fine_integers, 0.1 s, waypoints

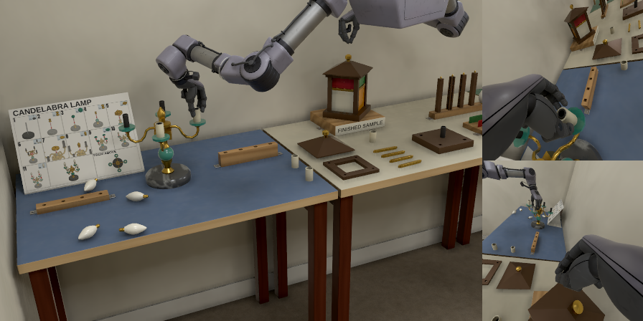R 395 -256 376, -21 25 -94, 66 75 5, 0, tips 15 41 124, 21 52 125, 5 49 125, -12 41 60, -27 39 55. L 474 448 246, -2 -1 -100, -42 91 0, 34, tips 15 -21 124, 23 -71 125, 5 -71 125, -12 -41 58, -27 -39 53. Base. Camera -996 1482 831, 71 -58 -40, -65 -75 -5
39472,-25602,37595,-9895,-26603,-2349,0,1487,4116,12400,2080,5159,12525,500,4902,12476,-1155,4143,6018,-2733,3858,5499,47361,44788,24589,6775,-30445,49,3433,1473,-2143,12441,2261,-7071,12534,500,-7082,12500,-1159,-4147,5842,-2748,-3913,5308,0,0,0

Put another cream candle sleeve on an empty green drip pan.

39443,-25581,37556,-10015,-26613,-2308,0,1494,4455,12249,2077,4934,12450,500,4868,12393,-1148,4141,6027,-2735,3855,5506,46118,42920,27881,6709,-30418,97,4355,1475,-1758,12475,2312,-7556,12529,500,-7541,12497,-1160,-4003,6434,-2698,-3762,5803,-9,61,0
